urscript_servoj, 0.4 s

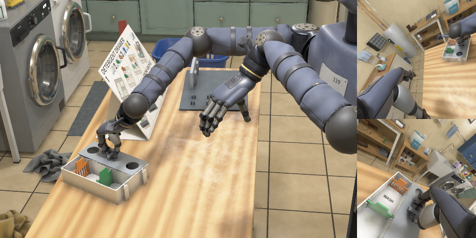R joints 93 27 -113 64 63 -76 99, 700 -282 957, -1 -3 -100, 61 -79 2, 7, tips 15 32 124, 24 55 125, 7 55 126, -10 43 56, -22 42 51. L joints 109 32 -79 118 77 -98 84, 466 65 1202, 0 0 -100, -100 0 0, 96, tips 15 12 123, 21 -106 124, 4 -106 125, -13 -107 122, -28 -104 102. Torso joints 735. Base. Camera 946 1132 1909, -27 -82 -51, -94 34 -4
servoj([1.6213, 0.4666, -1.9663, 1.1228, 1.0915, -1.3203, 1.7228]) # right
rq_move(235) # right
set_thumb([0.015, 0.032, 0.124]) # right
set_index([0.024, 0.055, 0.125]) # right
set_middle([0.007, 0.055, 0.126]) # right
set_ring([-0.010, 0.043, 0.056]) # right
set_little([-0.022, 0.042, 0.051]) # right
servoj([1.9010, 0.5587, -1.3738, 2.0618, 1.3466, -1.7173, 1.4606]) # left
rq_move(0) # left
set_thumb([0.015, 0.012, 0.123]) # left
set_index([0.021, -0.106, 0.124]) # left
set_middle([0.004, -0.106, 0.125]) # left
set_ring([-0.013, -0.107, 0.122]) # left
set_little([-0.028, -0.104, 0.102]) # left
set_torso([0.735])
set_base([0.000, 0.000, 0.0000])

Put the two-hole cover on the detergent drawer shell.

servoj([1.6095, 0.4633, -1.9664, 1.1109, 1.0868, -1.3108, 1.7227]) # right
rq_move(255) # right
set_thumb([0.016, 0.045, 0.121]) # right
set_index([0.023, 0.050, 0.123]) # right
set_middle([0.006, 0.049, 0.123]) # right
set_ring([-0.010, 0.043, 0.055]) # right
set_little([-0.021, 0.041, 0.051]) # right
servoj([1.9002, 0.5567, -1.3749, 2.0581, 1.3456, -1.7165, 1.4589]) # left
set_base([0.000, 0.000, -0.0003])
